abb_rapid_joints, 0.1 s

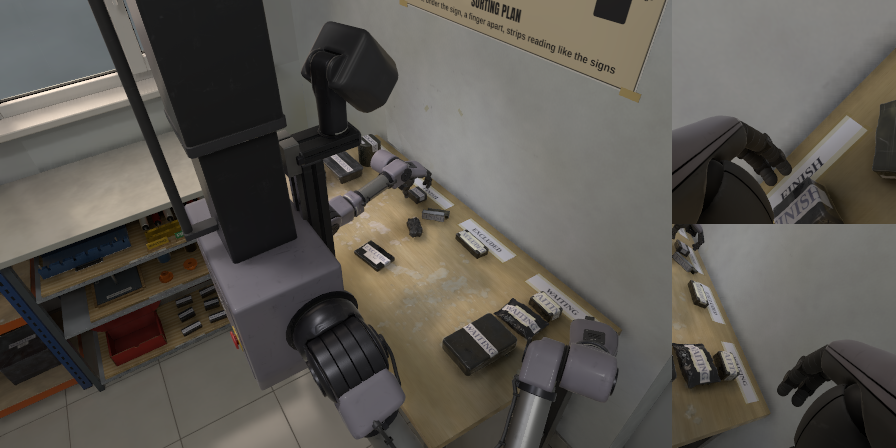R joints 8 44 131 54 -72 -9, 499 -310 224, 31 3 -95, 75 61 26, 73, tips 15 3 125, 24 90 125, 5 90 125, -11 40 66, -27 38 60. L joints 36 21 59 18 -48 -15, 680 492 49, 18 17 -97, -98 3 -18, 67, tips 15 -4 124, 24 -86 126, 5 -86 125, -11 -40 65, -27 -37 59. Torso joints 390. Base. Camera -110 -586 1075, 30 69 -66, 88 -47 -9
T_ROB_R: MoveAbsJ [7.6,44.1,130.7,53.6,-71.5,-8.6], vmax, fine, tool0;
T_ROB_R: g_MoveTo 72.8;
T_ROB_R: Set_thumb [15.1,2.6,124.6];
T_ROB_R: Set_index [24.5,90.4,125.4];
T_ROB_R: Set_middle [5.0,90.4,125.0];
T_ROB_R: Set_ring [-11.3,40.1,65.7];
T_ROB_R: Set_little [-27.1,37.9,59.5];
T_ROB_L: MoveAbsJ [35.7,21.2,58.8,18.5,-48.1,-15.4], vmax, fine, tool0;
T_ROB_L: g_MoveTo 66.9;
T_ROB_L: Set_thumb [15.5,-4.4,124.3];
T_ROB_L: Set_index [24.1,-86.4,125.6];
T_ROB_L: Set_middle [5.0,-86.3,125.1];
T_ROB_L: Set_ring [-11.3,-40.2,65.5];
T_ROB_L: Set_little [-27.0,-37.3,59.2];
Set_torso [390.1];
Set_base [0.0,0.0,0.0];

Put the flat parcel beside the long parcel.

T_ROB_R: MoveAbsJ [7.3,44.6,130.9,53.7,-71.2,-8.4], vmax, fine, tool0;
T_ROB_R: Set_thumb [15.2,2.4,124.7];
T_ROB_R: Set_index [24.7,90.6,125.3];
T_ROB_R: Set_middle [5.0,90.5,125.0];
T_ROB_R: Set_ring [-11.5,40.1,65.4];
T_ROB_R: Set_little [-27.4,38.0,58.9];
T_ROB_L: MoveAbsJ [28.4,22.9,74.3,18.4,-56.9,-7.8], vmax, fine, tool0;
T_ROB_L: g_MoveTo 82.8;
T_ROB_L: Set_thumb [15.0,3.7,124.3];
T_ROB_L: Set_index [25.1,-96.4,125.6];
T_ROB_L: Set_middle [5.0,-96.8,125.0];
T_ROB_L: Set_ring [-11.5,-40.1,65.6];
T_ROB_L: Set_little [-27.3,-37.5,59.0];
Set_base [0.0,0.2,0.0];
